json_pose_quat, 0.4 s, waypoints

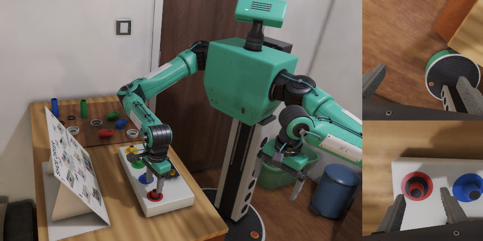R 592 43 104, 0 -1 -100, -14 -99 1, 54. L 453 399 280, 0 0 -100, 0 -100 0, 110. Base. Camera 1152 627 833, -65 -58 -49, -70 70 11
{"right": {"position": [0.592, 0.043, 0.104], "rotation": [0.004, 0.998, -0.068, -0.002], "gripper": 0.054}, "left": {"position": [0.453, 0.399, 0.280], "rotation": [0.001, -1.000, 0.000, 0.002], "gripper": 0.110}, "base": [0.000, 0.000, 0.000]}

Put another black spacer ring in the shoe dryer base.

{"right": {"position": [0.555, -0.112, 0.119], "rotation": [0.005, 0.997, -0.082, -0.004], "gripper": 0.062}, "left": {"position": [0.453, 0.398, 0.280], "rotation": [0.002, -1.000, 0.000, 0.002]}}
